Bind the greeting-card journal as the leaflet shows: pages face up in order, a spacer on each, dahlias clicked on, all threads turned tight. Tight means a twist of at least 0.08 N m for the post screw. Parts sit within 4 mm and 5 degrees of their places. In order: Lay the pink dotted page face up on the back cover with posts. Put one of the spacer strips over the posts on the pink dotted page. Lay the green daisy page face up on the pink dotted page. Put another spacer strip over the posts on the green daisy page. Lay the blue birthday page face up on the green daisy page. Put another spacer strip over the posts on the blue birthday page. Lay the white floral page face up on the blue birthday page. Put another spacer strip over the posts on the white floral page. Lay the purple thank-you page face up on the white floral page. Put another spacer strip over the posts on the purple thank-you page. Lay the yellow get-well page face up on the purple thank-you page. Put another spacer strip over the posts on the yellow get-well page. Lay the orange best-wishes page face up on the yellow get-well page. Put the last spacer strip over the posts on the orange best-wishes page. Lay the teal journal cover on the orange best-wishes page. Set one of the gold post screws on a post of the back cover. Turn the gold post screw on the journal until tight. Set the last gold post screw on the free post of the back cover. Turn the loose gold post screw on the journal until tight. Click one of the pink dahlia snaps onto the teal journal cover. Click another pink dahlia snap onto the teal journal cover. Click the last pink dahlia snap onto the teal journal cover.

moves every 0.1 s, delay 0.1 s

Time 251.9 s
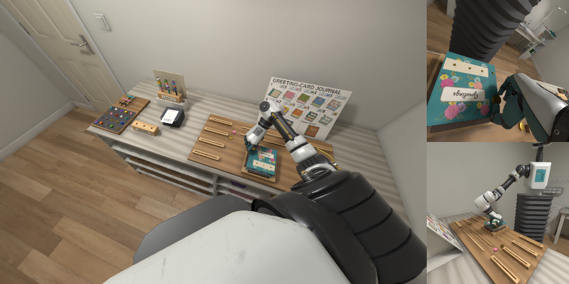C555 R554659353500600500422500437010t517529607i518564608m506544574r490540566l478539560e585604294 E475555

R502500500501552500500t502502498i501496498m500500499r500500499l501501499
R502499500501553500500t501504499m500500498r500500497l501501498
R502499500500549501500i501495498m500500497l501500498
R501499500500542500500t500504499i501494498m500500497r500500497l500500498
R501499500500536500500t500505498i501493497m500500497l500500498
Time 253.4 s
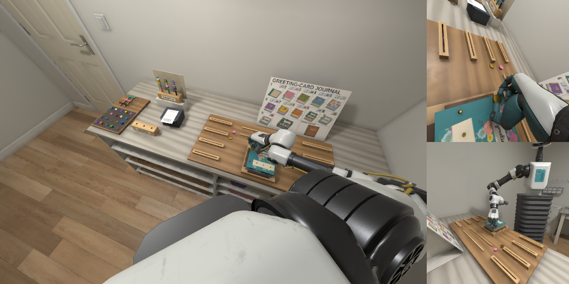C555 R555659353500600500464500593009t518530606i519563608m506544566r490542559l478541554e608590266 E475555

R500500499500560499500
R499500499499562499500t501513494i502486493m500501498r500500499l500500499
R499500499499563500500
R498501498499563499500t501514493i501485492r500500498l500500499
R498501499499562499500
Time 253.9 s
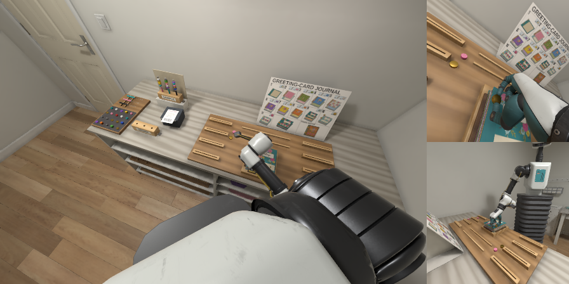C555 R556659353499600500557500582009t517530607i520563608m506545564r490542558l478541552e572622258 E475555

R497501499499562499500
R497500499499553499500
R498500500499531499500t502515492i499485491m500500499r499501499l500501499
hold
R499500499500502500500
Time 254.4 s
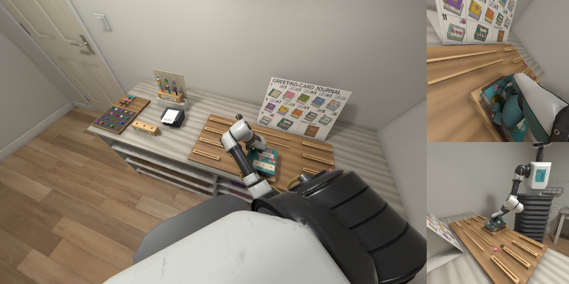C555 R556659352500600501600500509009t516530607i520563608m506545564r490543556l478542551e550627273 E475555

hold
hold
R500499499499496500500t501512494i502487493
R500499499499489500500t500505498i501495498
R500499500500470500500t500499500i500501500
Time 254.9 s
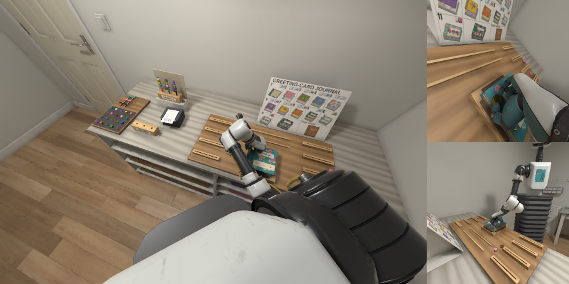C555 R555659352500600501600500509009t518530607i518563608m506545563r489543556l478542551e549627273 E475555

R501499500500452500500t500497501i500503500
R501499500500440499500t500496501i500504500
R501499501501437499500t499497500
R500498501501437500500m500500501
R499498501501438501500t500501499m500499505r500499502l500500503
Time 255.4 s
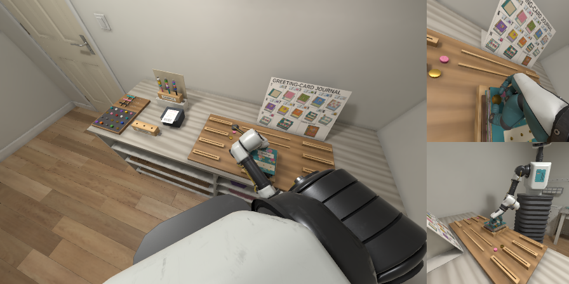C555 R556659352501600500568500574015t518526607i518567608m506545563r489543556l478542551e566625259 E475555

R498498501500439501500m500500506r500498506l500499504
R498498501500441501500m500500506r500499504l501497506
R497498502500446501500i500500499m500500505r500499506l501498503
R497498502500452501500m500499505r500499505
R497498502500457501500r501498503l500500502
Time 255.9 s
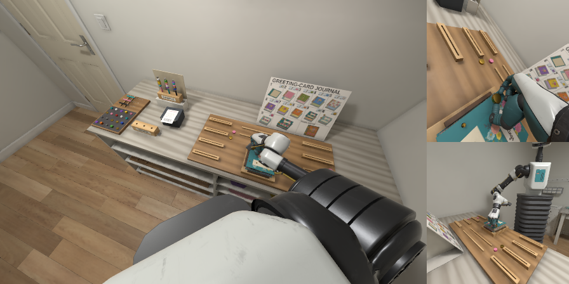C555 R555659353501600500477500597014t518527606i518567608m506544571r490541561l478540556e604596263 E475555

R498498501500461500500r500500502
R498498502500466500500
R499498502500470500500r500500501l501500501
R499498501500472501500
R499498500500471500500
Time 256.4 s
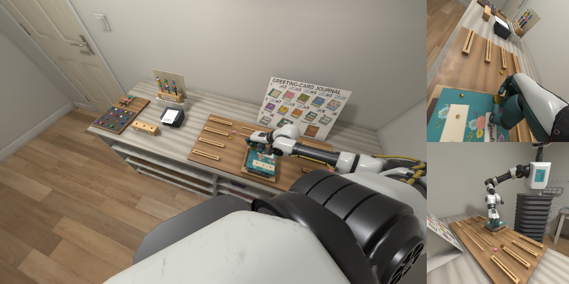C555 R555659353501600500425501566013t518527606i518567607m506543574r490540565l478540558e612576277 E475555

R498498500500468500500l500499501
R496498499500465500500
R496498499499464501500
R496498499499461500500
R497498499500456500500
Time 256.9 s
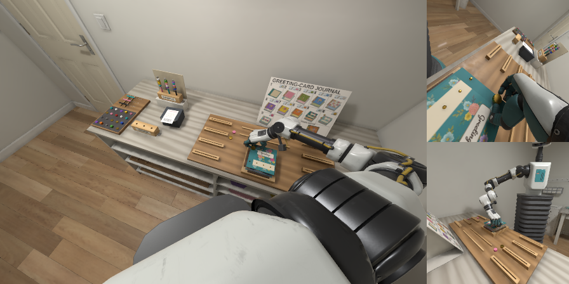C555 R555659353501600501402501520013t518527606i518567607m506543574r490540566l478539560e608582282 E475555

R496498499500452500500
R497499499500448500500
R497499499499446499500
R498499498499459499500
hold
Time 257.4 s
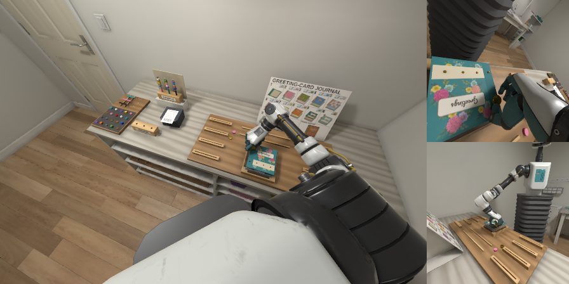C555 R554659353499600501417500444013t518527606i518567607m506543574r490540566l478539560e588602292 E475555

hold
R501499499500499499500t499500500
hold
hold
hold
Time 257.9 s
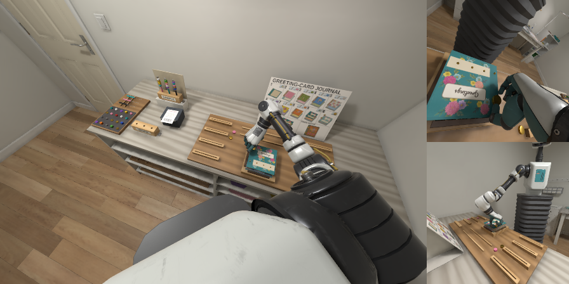C555 R554659353499600500429500430013t517527606i518567607m506543574r490540566l478539560e581605295 E475555

R499499500500508499500t500505500i500495500
R500500500500518499500
R501500499500534499500t500501500i500495500
R501500499500545500500t501499500i500499500
R501499499501551500500t502502498i501497498m500500499r500500499l501501499
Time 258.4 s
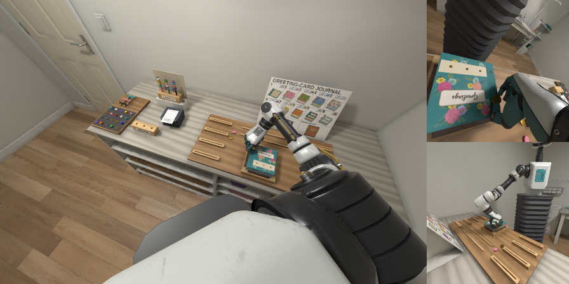C555 R554659353501600500416501446009t516529606i518564608m506543574r490540566l478539560e588602292 E475555

R502499499501552500500t501504498m500500498r500501498l501501498
R501499499501549501500t501505498i501495498m500500497r500500497
R501499499500542501500i501494498m500500497r500500497l500500498
R500499500501535501500t501504499i501493498m500500497r500500497l500500498
R500499500501532500500t501505498i501492497r500501498
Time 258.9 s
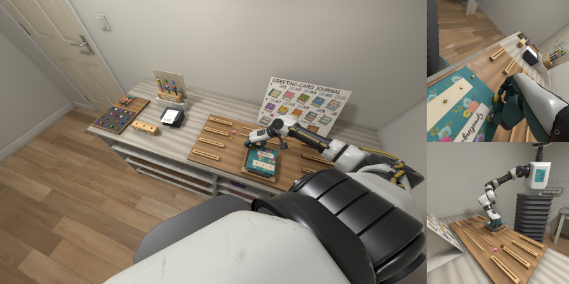C555 R555659353501600500403501522009t517530606i518564607m506544571r490540563l479540557e608582282 E475555

R500500499501531500500t501506498m500500498r500501498l500501498
R500500499500531500500i501492497
R500500499500530500500
R500500499500530500500t501508497i502490496m500500499r500501499l500500499
R500500499501531500500
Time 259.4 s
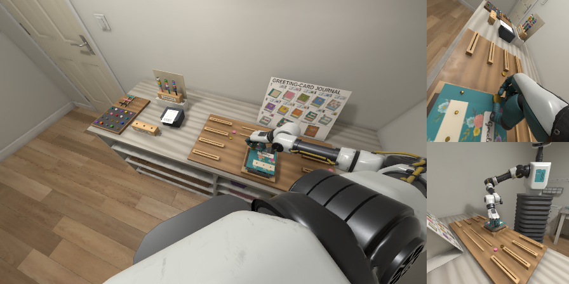C555 R555659353501600499426501567009t518530606i518564608m506544568r490541560l479541555e612577277 E475555

R500500499501538500500t501509496i502489495m500501498r500501499
R500500498501547500500
R499500499500554500500t501510496i502488494r499500499l500500499
R499500499500557500500t501511495m500500499r499500498
R499500499500560499500
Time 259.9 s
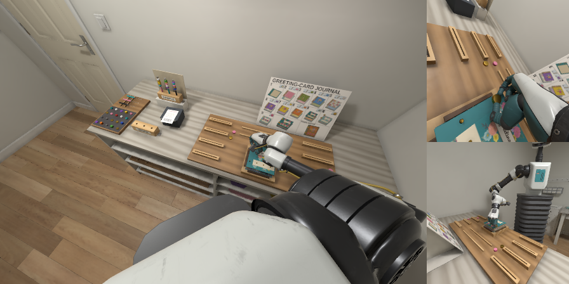C555 R555659353500600500483500599009t518530606i518564608m506545566r490542559l478540554e602598262 E475555

R499501499500561499500t501512495i501486493m500500498l501501499
R498501499500563499500t501513494i501486492
R498501499499563499500
R498501499499563499500t501514493i503485491m500500499r500501499l500500499
R498501499499563499500
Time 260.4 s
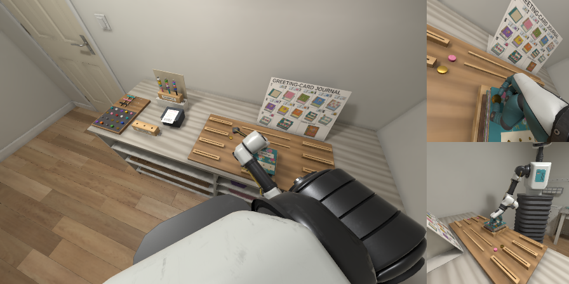C555 R556659353500600501574500567009t517530606i518563608m506545564r490542558l479541552e564625261 E475555

R498500499499551499500
R499500499499530499500
hold
hold
hold
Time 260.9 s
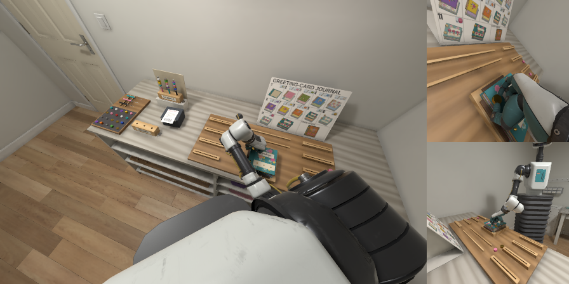C555 R556659352501600501600499508009t516530606i518563608m506545563r490543557l478541552e549627273 E475555

R500500500499496500500t502512495i503487493r500500499
R500499500499489500500t501505499i501495498
R500499500500470500500t500499500i500501500r500500501
R501500501500452500500t499496501i499503500r500500501
R501500501500440500500
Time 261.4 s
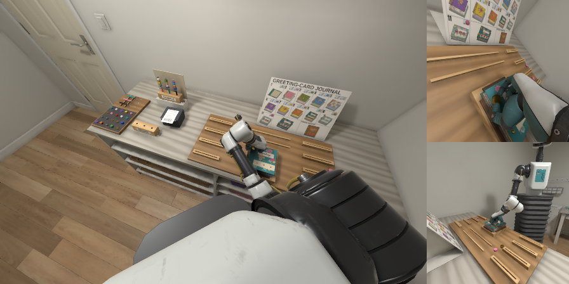C555 R556659352500600500597500523010t517529607i518564608m506545563r490543557l478541551e552627270 E475555

R501499500500436500500t499498500
R500498500500435500500t500500499
R499498501500435500500
R498498501500437500500i500501500m500499504r500499502l500499501
R497498501500440501500t501501500m500499507r500498504l501497503
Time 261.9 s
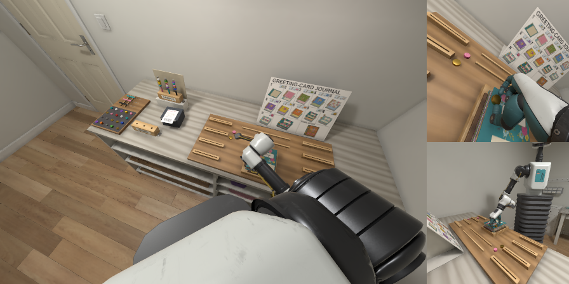C555 R556659353501600500532500595014t516526606i517566608m506545563r490543557l478541552e583617257 E475555

R497498500500447501500m500499507r500500504l501498505
R497498501500453501500i500500499m500500506r500500504l500500504
R497499501500457501500m500500504r500501503l500500503
R497499502500461501500r500500502
R498498501500466500500r500500502l501500502
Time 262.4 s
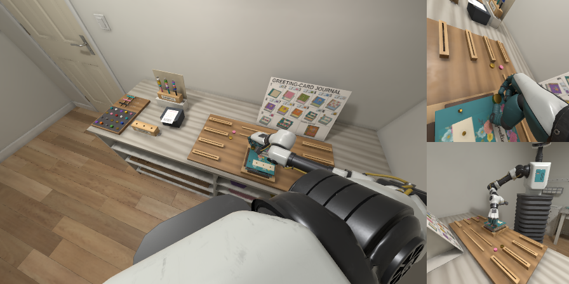C555 R555659353501600500450500586013t517527606i517567608m506543573r490542563l478539557e610585269 E475555

R499498501500469500500
R499498501500470500500r500499501l500500502
R499498501499469500500r500499501l500500501
R497498500499468500500
R496498499499465501500r500499501
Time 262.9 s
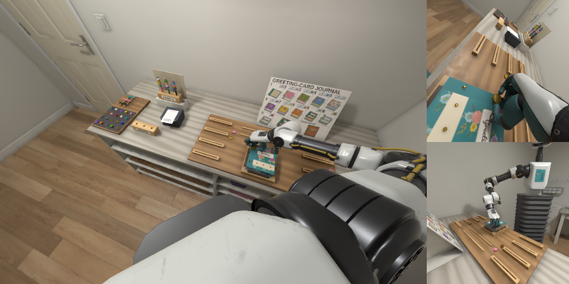C555 R555659353501600500413501549013t517527606i517567607m506543574r490541565l478539559e612575280 E475555

R496498499500464501500
R497498499500460500500
R497498499500455500500
R496498498499451500500
R497499498499447500500
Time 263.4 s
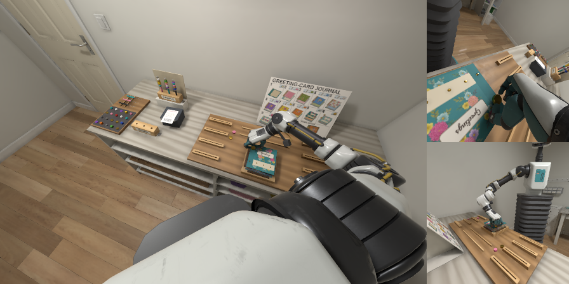C555 R554659353500600501401501489013t517527606i517567607m506543574r490540566l478539559e601591285 E475555

R498499499500448499500
R498499499500464499500
R499498499499483498500
R500499498499496498500
hold
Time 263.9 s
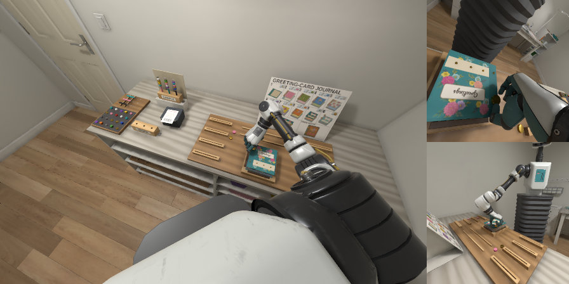C555 R554659353500600500428500430013t517527606i517567607m506543574r490540566l479539559e582605295 E475555

R500499499
R500499500500501500500i500496500
R500499500500507500500
R500500500501516500500i500495500
R501500499501531499500i500495500
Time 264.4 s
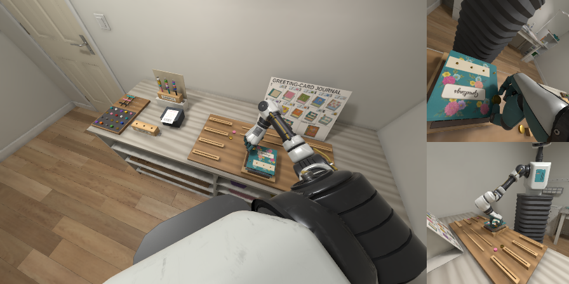C555 R554659353500600500427500432012t517527606i518564608m506543574r490540566l479539559e582605295 E475555

R502500499500544500500
R502499499500551500500t501504499i501497499r500500499
R502499500500552500500t501510496i501492495m500500498r500500497l501501498
R502499501501550500500t502515494i503487492m500500497
R501499500501543501500t502514494i503485491m500500497r500500497l501500497
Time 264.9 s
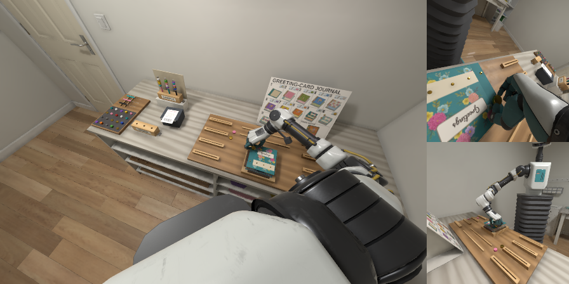C555 R555659353501600500400501492009t517529606i518563608m506543573r490540565l479539559e601592285 E475555

R501499500501536500500t501515494i503483491m500500497r500500497l500500498
R501500500500532500500m500500497l500500498
R501500500500531500500m500500497r500500497l500500498
R501500500501530500500m500500497l501501498
R501500499501530500500m500500497r500501497l500501498
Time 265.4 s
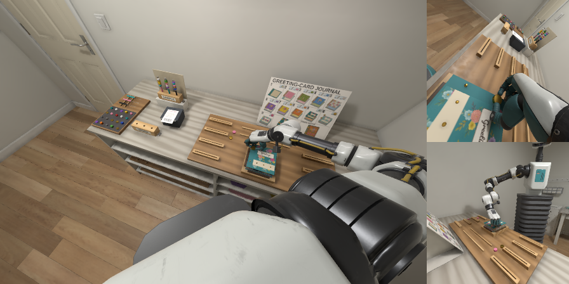C555 R555659353501600499414501550008t518530606i518563608m506543568r490540561l479540555e612576280 E475555

R501500499501530500500
R501500499501531500500i503483490m500500497r500501498l500500498
R501500499500537500500
R501500499500546500500
R500500499500553500500m500502499r500501499l500501499
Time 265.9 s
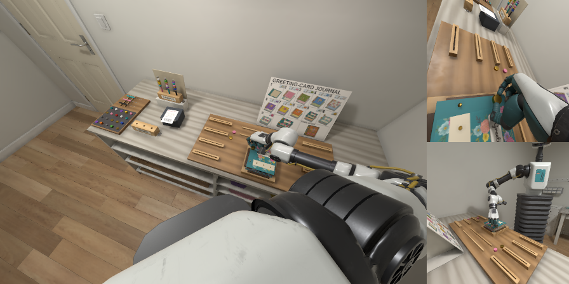C555 R555659353500600500449500586008t518530606i519563609m506543564r490541557l479541552e610585269 E475555

R500500498501558499500
R500500498500560499500
R499501498500562499500r499501499
R499501498500563500500
R498501498500563500500
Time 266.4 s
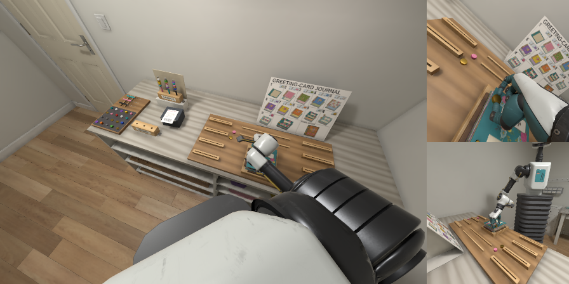C555 R556659353500600500539500592009t518530607i520563609m506545563r490542556l478542551e580618257 E475555

R498501499499563499500
R498500499499562499500
R498500499499552499500
R499500499500530499500
hold
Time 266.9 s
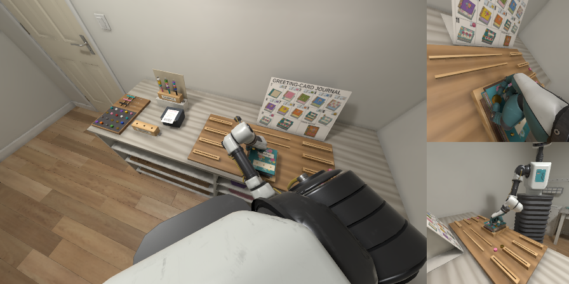C555 R556659352500600501598500518009t517530607i520563609m506545563r490543556l478542551e551627271 E475555

hold
R500500500499500500500
hold
hold
hold
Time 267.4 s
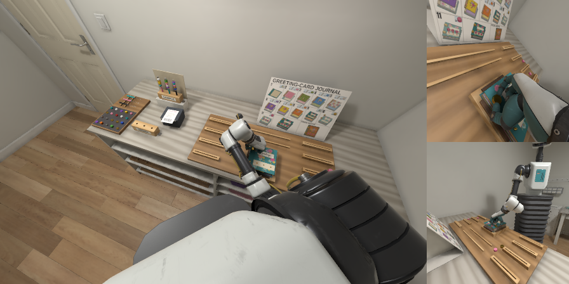C555 R555659352500600500600500507009t517530607i520563609m506545563r490543556l478542551e549627273 E475555

R500499500500496500500t501509496i500489494
R500499500500489500500t500502499i500498499
R501499500500470500500t500498500i501502500
R501499500500452500500t500495501i501504500
R501499500500440500500
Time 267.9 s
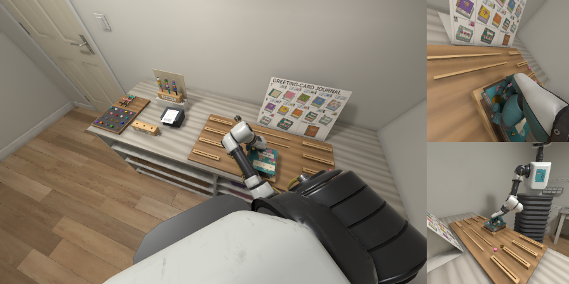C555 R556659352500600500595500531011t518529607i520564609m506545563r490543556l478542551e551627270 E475555

R501498501501436500500t500498500
R501498501501435500500t499501499i499501500m500499503r500499502l500499501
R499498501501435500500t500502499m500498507r500499504l501497503
R498498501500438500500i498500499m500498507r501497505l501498505
R497498501500440501500m500500507r500499506
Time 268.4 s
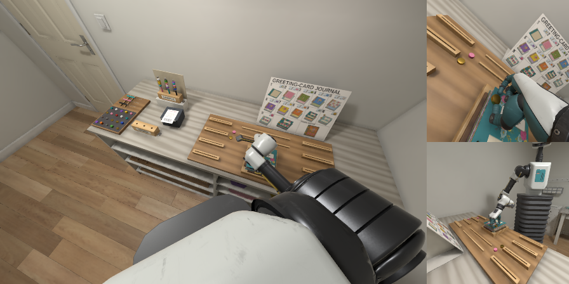C555 R556659353501600500523500597014t517527607i519567609m506543568r490541559l478539553e582617257 E475555

R497498501500445501500m500500505l500500502
R497498501500452501500r500501503l500500502
R497498502500457501500r500500502
R497498502499461501500r500500502l500500502
R498498502500466501500
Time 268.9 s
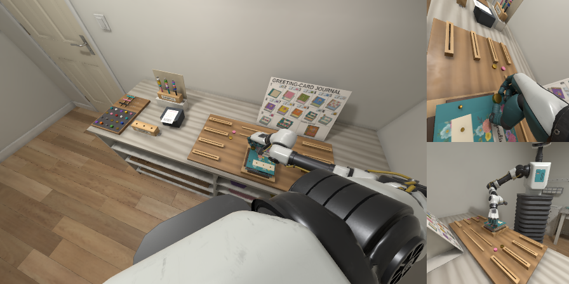C555 R555659353501600500444501583013t518527606i518567608m506543574r490540565l478539558e610585269 E475555

R498498501500470501500l501500502
R499498501500471500500
R498498500500469500500
R497498500500467500500
R496498499499465501500
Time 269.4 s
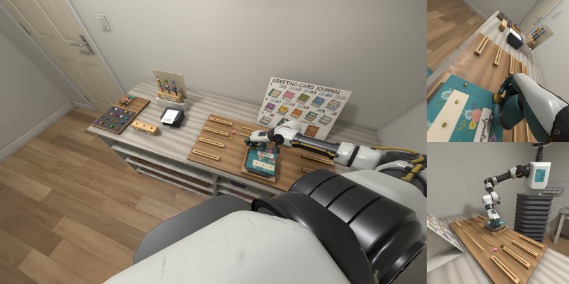C555 R555659353501600501411501545013t518527606i518567608m506543574r490541566l479539560e612575280 E475555

R496498499499464500500
R497498499500460500500
R497498499500455500500
R497498499499451500500
R497499499499447500500
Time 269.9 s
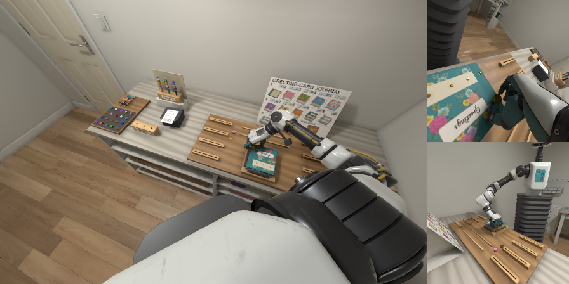C555 R554659353500600501402500481013t518527606i517567608m506543574r490541566l479539560e601591285 E475555

R497499498499448499500
R498498498500463499500
R499498499
R501499499500496498500
hold
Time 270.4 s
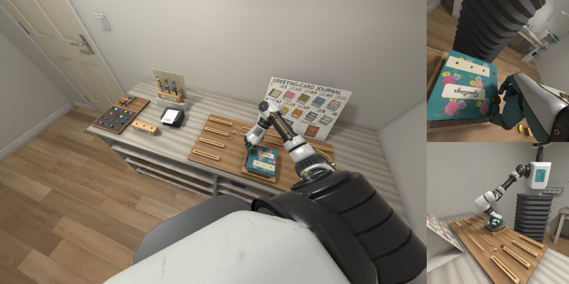C555 R554659353500600501428500430013t518527606i518567608m506543574r490541566l479539560e583605294 E475555

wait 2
R499498499500500500500
R499498499500501500500t500505500i500495500
R500499500500508500500
R500500500500517500500t500502500i501495500
R500501500500532500500t500498500i500499500
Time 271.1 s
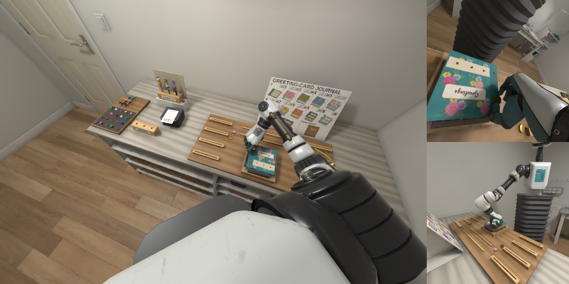C555 R554659353500600500427500432009t517530607i518564608m506543574r490541566l479539560e582605295 E475555

R501500499500545500500t501503498i501495498m500500499r500500499l500500499
R502500500500552500500t500503498i500496498m500500498r500500498l500500498
R502500500500552500500t501504499r500500497
R502500500501550500500t501504499i501495498m500500498l500500498
R501500500501542500500i501494498m500500498r500500498l500501498
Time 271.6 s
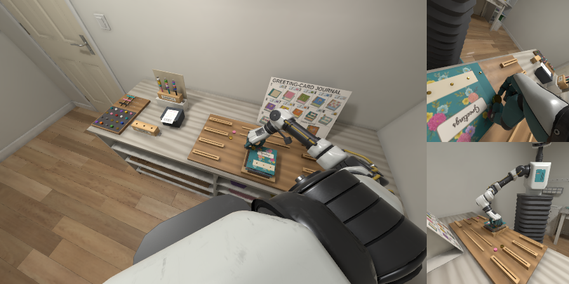C555 R555659353501600500400501493009t517530606i518564608m506543572r490541564l479539558e601591285 E475555

R501500499501535501500t500505498i501493497m500500497r500501498
R501500500500532501500i501492497r500501498l500501498
R501500499500531500500t500506498
R500500499500531500500i502491496m500501499r500500499
R500500499501530500500t501507497m500501498r500500499
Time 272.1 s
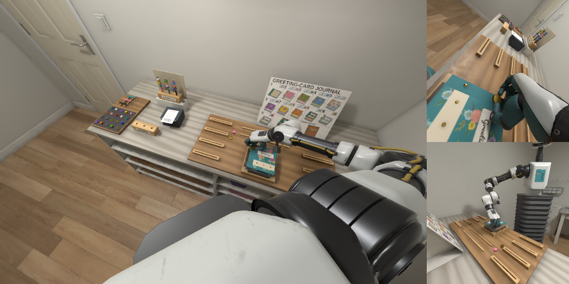C555 R555659353500600499414501551008t518530606i518564608m506543569r490541561l478540555e612576280 E475555

R500500499501530500500
R500500499501531500500t501508496i502490495r500501498l501500499
R500500498500538500500
R500500498500547500500t500510496i501488494m500500499l500500498
R499500498500554499500
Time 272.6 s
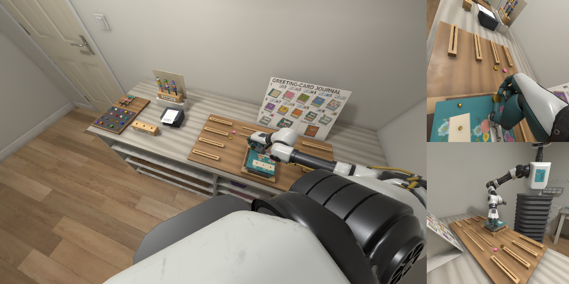C555 R555659353500600500450500587009t518530606i519564608m506544567r490542559l479540554e610585269 E475555

R499500499500558499500
R499500499500560499500t501512495i503487493m500500498r500500499l500501499
R499500499500562499500
R499500499500564499500t501513494i503486493r500501498
R498500499500564499500
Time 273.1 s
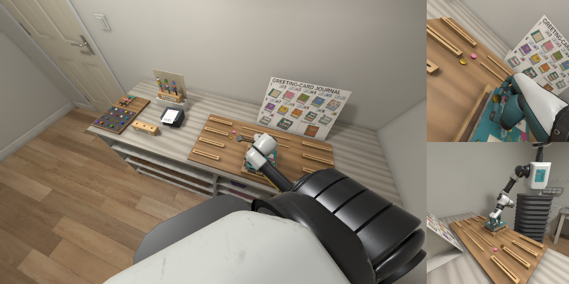C555 R556659353500600500540500592009t518530606i519563608m507544565r490542558l478541552e580618257 E475555

R498501499499563499500t501515493i502485492m500501499l500500499
R497501500499563499500
R497500500499551499500
R498500501500529499500
hold
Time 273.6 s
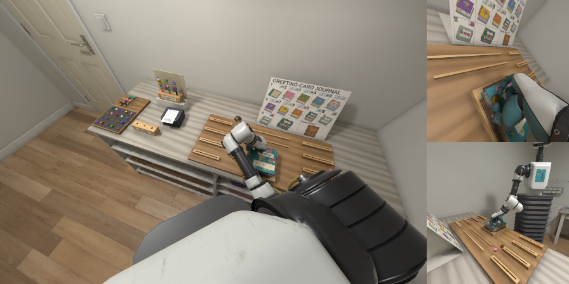C555 R556659352500600500599500516009t517530607i520563608m507545563r490543557l478541551e551627272 E475555

hold
hold
R500500501499496500500t502508497i500491496
R500499501499489500500t499500500i500499500
R500499501500471500500t500498500i500502500
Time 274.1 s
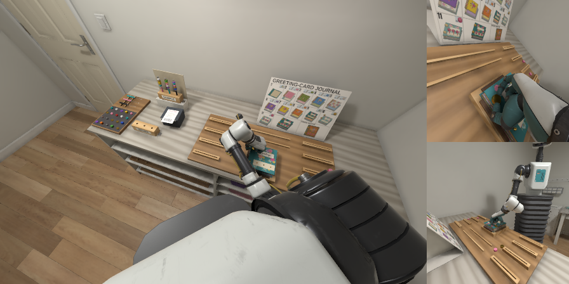C555 R556659352500600501600500509009t517530607i520563608m507545563r490543557l478541551e549627273 E475555

R501500501500452500500t499496501i500504500
R501500500500440500500
R501498500500437500500t500498500i500502500
R500498500501436500500t500500499
R499498501501435500500
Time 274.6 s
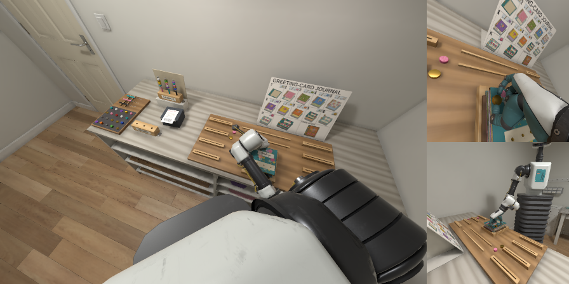C555 R556659352500600499568500573015t516526608i520567608m507545563r490543557l478541551e566625259 E475555

R498498501501437500500m500500501
R497498501500440501500t500501500i498500500m500499505r500498503l501499504
R497498501500447501500t501501500m500498507r500499503l500499503
R497498501500452501500m500499507r500498507l501499506
R497498501500457501500i499500499m500500505
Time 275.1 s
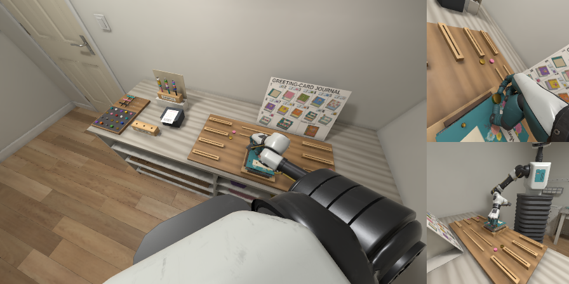C555 R555659353501600500476500597014t516527607i519567608m507544568r490542559l478540554e604596263 E475555

R498498501500462501500i499500499m500500504r500499505l501499504
R499498502500466500500l500500502
R499499502500469500500l500500501
R498498501500470500500l500500501
R498498500500470500500
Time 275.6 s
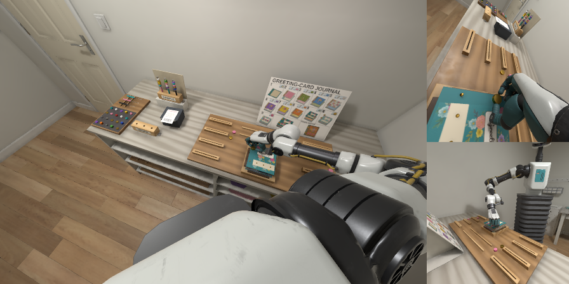C555 R555659353501600500424500565013t517527607i518567607m506543574r490540565l479540559e612576277 E475555

R498498500500467500500
R497498499499465500500
R496498499499464501500
R496498499499460500500
R496498499500456500500
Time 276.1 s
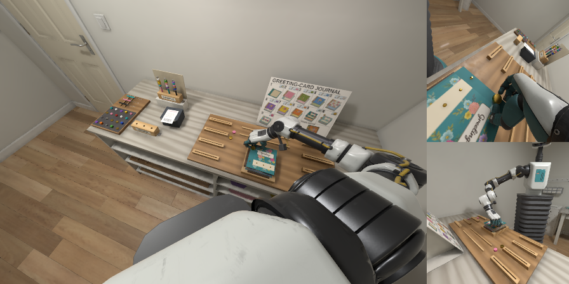C555 R555659353501600500401501517013t517527607i518567607m506543574r490540566l479539560e607583283 E475555

R497498499500451500500
R498499499500447500500
R498499499499447499500
R497499498499463499500
R498498499
